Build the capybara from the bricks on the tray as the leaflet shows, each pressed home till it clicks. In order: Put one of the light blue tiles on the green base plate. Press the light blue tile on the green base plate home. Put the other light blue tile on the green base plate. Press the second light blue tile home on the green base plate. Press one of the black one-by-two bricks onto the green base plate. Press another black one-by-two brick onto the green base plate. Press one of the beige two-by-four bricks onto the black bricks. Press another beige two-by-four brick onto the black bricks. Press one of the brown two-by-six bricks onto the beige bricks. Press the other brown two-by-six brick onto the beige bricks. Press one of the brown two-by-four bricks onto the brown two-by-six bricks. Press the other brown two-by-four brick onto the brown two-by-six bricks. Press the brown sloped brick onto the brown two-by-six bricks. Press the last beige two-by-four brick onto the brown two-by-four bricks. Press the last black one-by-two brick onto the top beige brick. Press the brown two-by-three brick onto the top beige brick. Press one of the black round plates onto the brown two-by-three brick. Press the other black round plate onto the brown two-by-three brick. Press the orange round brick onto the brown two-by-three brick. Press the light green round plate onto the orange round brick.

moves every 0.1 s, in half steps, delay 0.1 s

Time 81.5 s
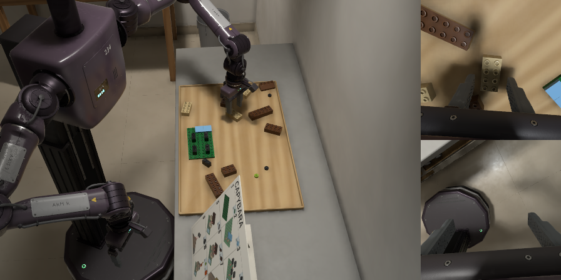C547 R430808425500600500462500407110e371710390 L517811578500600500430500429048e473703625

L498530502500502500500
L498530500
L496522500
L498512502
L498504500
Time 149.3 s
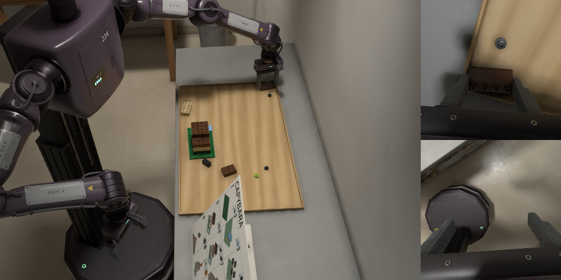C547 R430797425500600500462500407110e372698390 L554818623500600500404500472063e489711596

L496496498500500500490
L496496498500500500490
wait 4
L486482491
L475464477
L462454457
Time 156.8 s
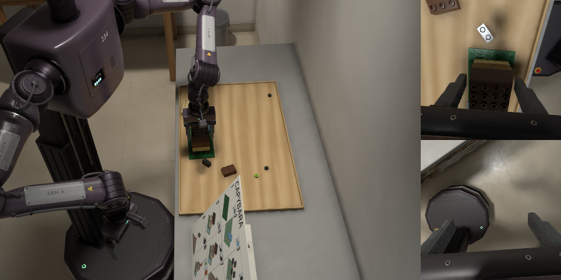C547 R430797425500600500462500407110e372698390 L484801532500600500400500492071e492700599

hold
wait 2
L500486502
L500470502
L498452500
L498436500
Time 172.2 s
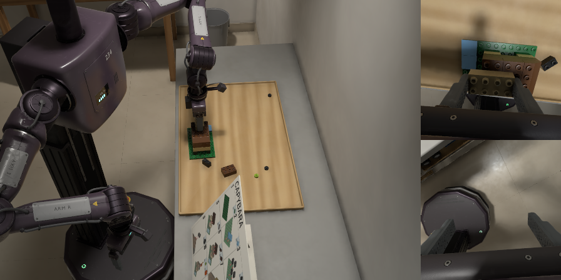C547 R430812425500600500462500407110e372713390 L483797548501600500509500400063e481705617

L492500496
L498500496
L502502502
L502506502
L500510502
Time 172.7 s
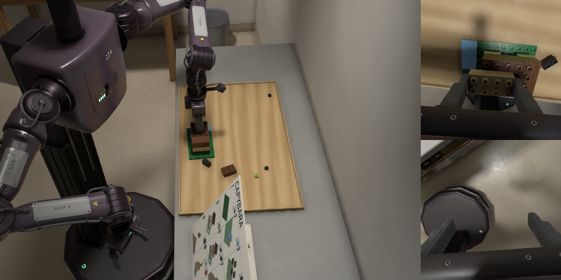C547 R430812425500600500462500407110e372713390 L483798547500600500509500400063e482705617

L500516502
L500518502
L500516502
L500512502
L500506502
L500500502
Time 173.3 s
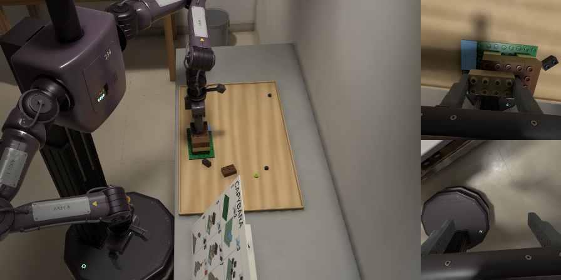C547 R430812425500600500462500407110e372713390 L483798547500600500509500400063e482706617

hold
hold
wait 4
L498500502500500500510
L498500502500502500508
hold
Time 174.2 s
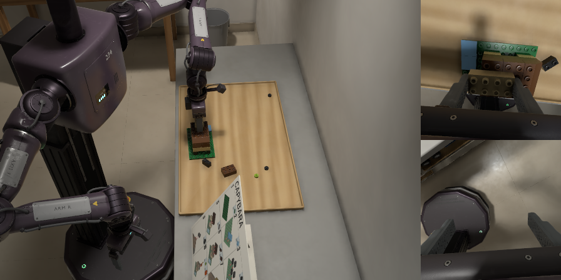C547 R430812425500600500462500407110e372713390 L483798547500600500509500400063e482706617

L498500502500500500500
hold
hold
L500498500
hold
hold
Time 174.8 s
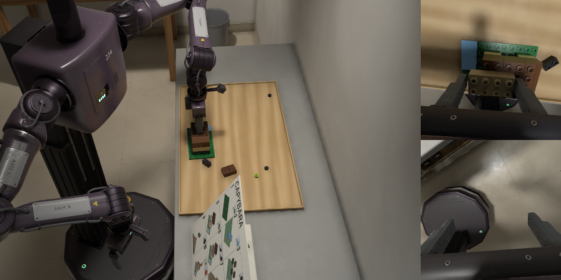C547 R430812425500600500462500407110e372713390 L483798547500600500509500400071e482706617

hold
R498494502e502496500 L498494500e504490496
R498482502e502484500 L498482500e504478496
R498466500e502468500 L498468502e502466496
R500454500e502460500 L498454502e502458498
R500446502e502456500 L498446502e500454500
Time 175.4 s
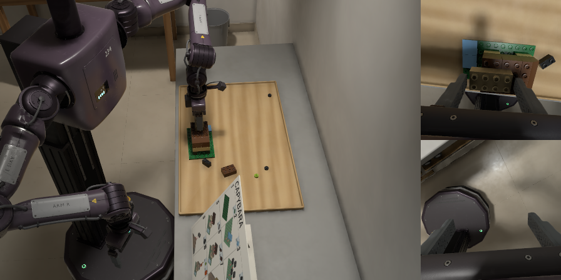C547 R430806425500600500462500407110e371707390 L483793547500600500509500400071e482698617

R498450502e502458500 L498450502e502456498
R498460500e502462500 L498460500e502460498
R498464500e504462500 L498464500e504462496
R498470502e506464500 L498470500e504464496
R498484502e506478500 L498484502e502478494
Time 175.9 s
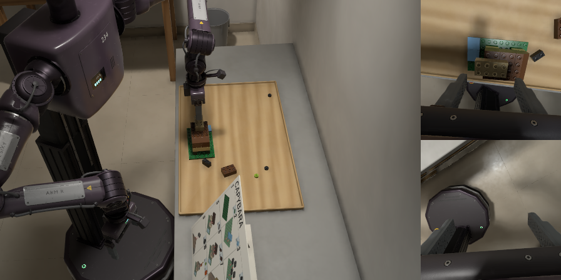C547 R430794425500600500462500407110e371695390 L483781547500600500509500400071e482687616

Re502496500 L498496502
hold
hold
hold
L500492492500506500461
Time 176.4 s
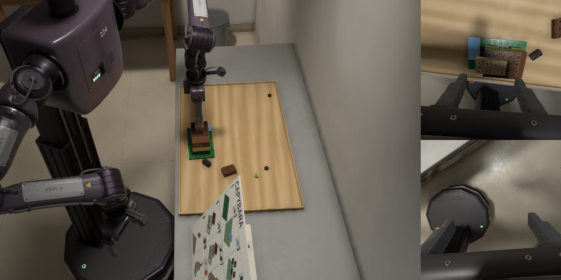C547 R430793425500600500462500407110e371694390 L483780547500600500509500400071e482686616

L503484478500514500500
L507478462500524500500e532482459
L510474448500534500500e544466440
L512476436500536500500e545460424
L513484429500536500500
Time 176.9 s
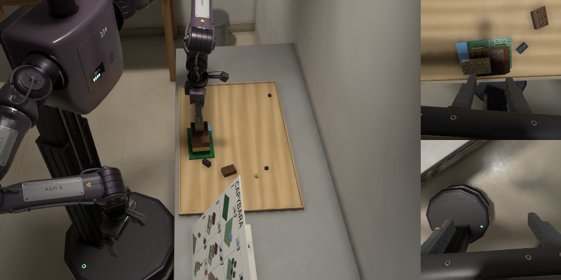C547 R430793425500600500462500407110e372694390 L486774535500600500484500401032e491680603

L511502430500538500500
L511520434500538500500
L510542446498536500500
L506560460498536500500
L503570478500536500500
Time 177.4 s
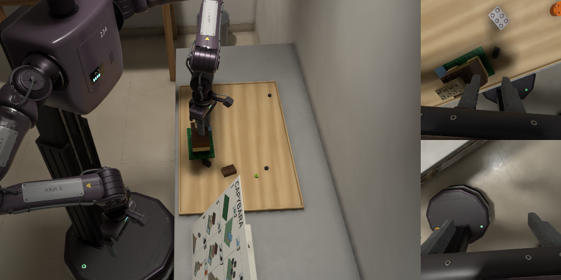C547 R430793424500600500462500407110e371694390 L489783518499600500450500414032e498683584

L502572490500534498500
L500574496498526498500
L498572500498518500500
L498564502
L500554504
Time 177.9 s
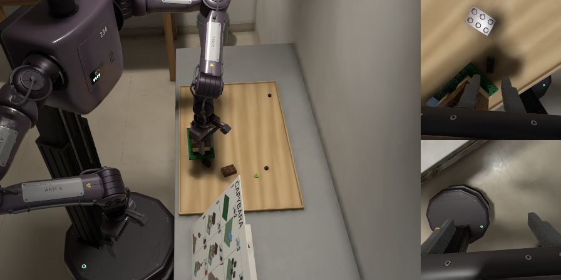C547 R430793425500600500462500407110e371694390 L489803516500600501432500426032e498693577

L500540502
L498528502
L498514502
L500504502
hold
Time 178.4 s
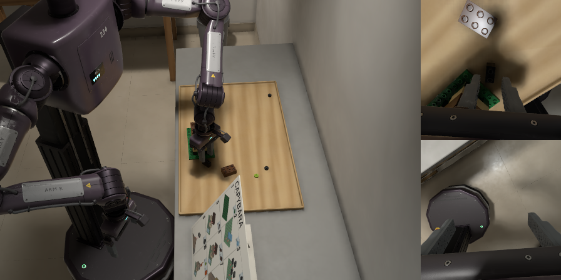C547 R430793425500600500462500407110e371694390 L489810516500600500432500426032e498697576

hold
hold
hold
L498498504
L500496504
L500498504
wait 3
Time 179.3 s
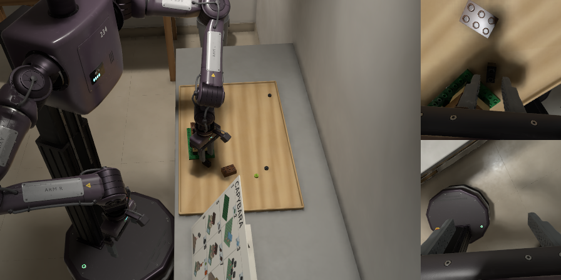C547 R430793425500600500462500407110e371694390 L489810516500600500432500426032e498697576

L498512502500502500500
L498526502500504500500
L498532502
L500530502
L500522502
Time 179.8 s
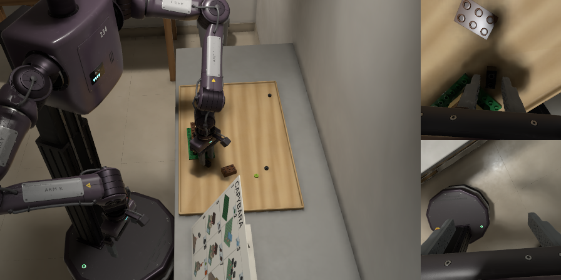C547 R430793425500600500462500407110e371694390 L489816516500600501431500427032e497701574

L498514502
hold
hold
L498498502498500500468
hold
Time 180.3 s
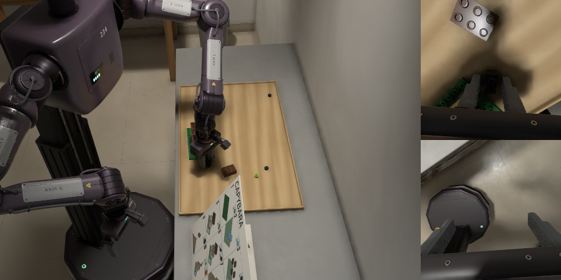C547 R430793425500600500462500407110e371694390 L489818516500600500431500427032e497702574

hold
hold
hold
hold
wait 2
L500484502
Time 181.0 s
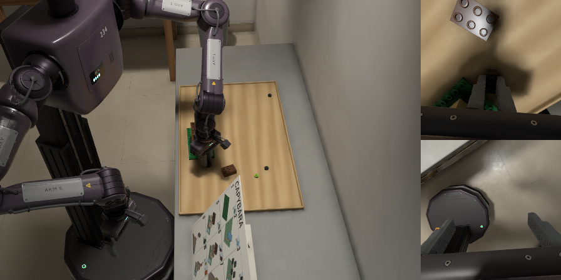C547 R430793425500600500462500407110e371694390 L489818516500600500431500427015e497702575

L500464502
L498444506500494500500
L496428510500486500500
L495420518502474500500
L493420528502466500500
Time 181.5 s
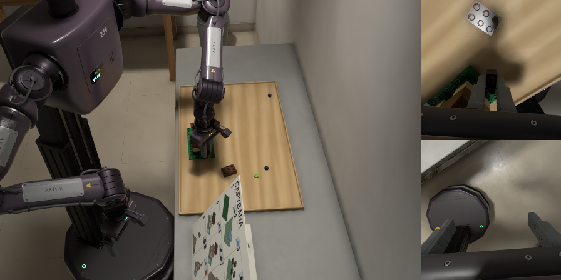C547 R430793425500600500462500407110e371694390 L489802518500600500440500420015e498694581

L492424544500464500500e492460554
L488432556500462500500
L487446569500462500500
L485458577500464500500
L483474583500464502500
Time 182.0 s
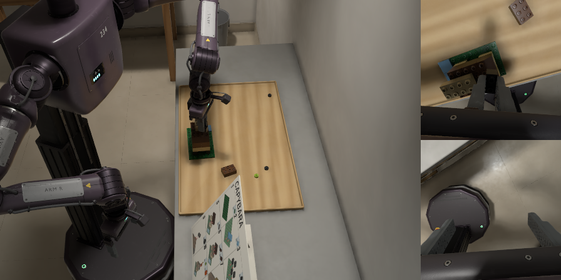C547 R430793425500600500462500407110e371694390 L486785534501600500472500404015e492685602

L483490583500462502500
L485504575502462500500
L486514561502464500500
L491520538500474500500
L495522522500484500500
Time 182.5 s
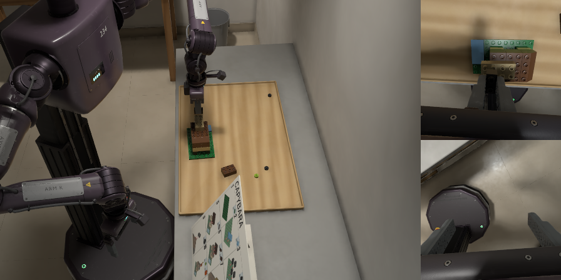C547 R430793425500600500462500407110e372694390 L483786552500600500505500400015e480686619

L496514510502492500500
hold
L498498500
hold
hold
hold
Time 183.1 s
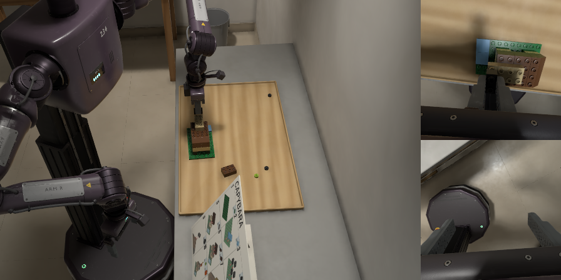C547 R430793425500600500462500407110e372694390 L482788554500600501508501400015e479686620

hold
L498500500
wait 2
L498508500
L498516500
L498516500
L500510502
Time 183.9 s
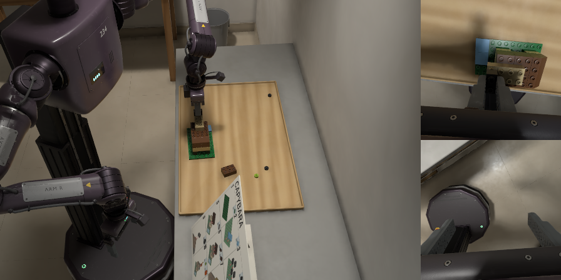C547 R430793425500600500462500407110e372694390 L482791553500600501508501400015e480688619

L498506502
L496502504
L496500502
L496500500
L496500498498500500500
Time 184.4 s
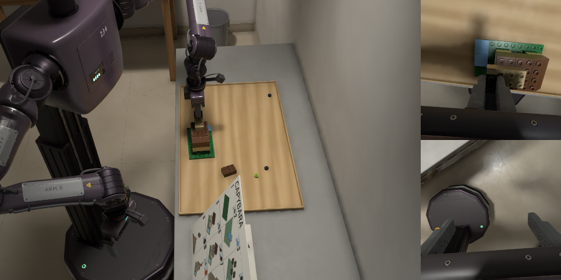C547 R430793425500600500462500407110e372694390 L482792553500600501508501400015e480688619

L498500496
L502500500
L502500500500500500500
hold
L500500502
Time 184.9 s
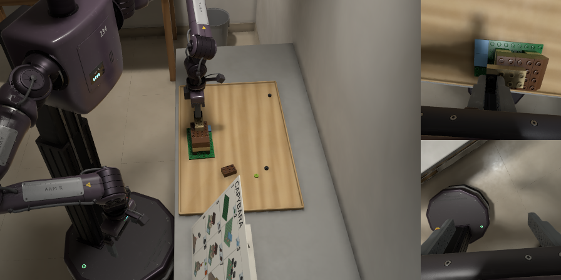C547 R430793425500600500462500407110e372694390 L482792553500600500509500400015e480688619

L498504502
L498508502
L498510502
L498510500
L498510500
